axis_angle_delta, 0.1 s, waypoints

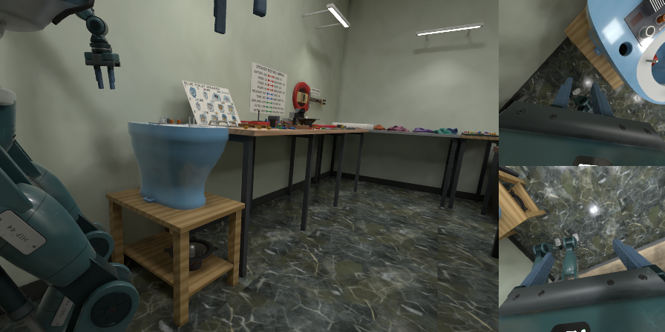R 347 -298 1024, -1 0 -100, 0 -100 0, 110. L 259 472 951, 12 14 -98, 76 -65 0, 35. Base. Camera 71 -697 846, 61 77 -18, 79 -62 5

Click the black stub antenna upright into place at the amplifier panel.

right position: 0.0 0.0 0.0; rotation: -0.52 -0.09 0.85 0.1
left position: -3.4 -0.2 -6.3; rotation: 0.62 -0.78 0.05 0.3
base: 0.0 0.1 0.0
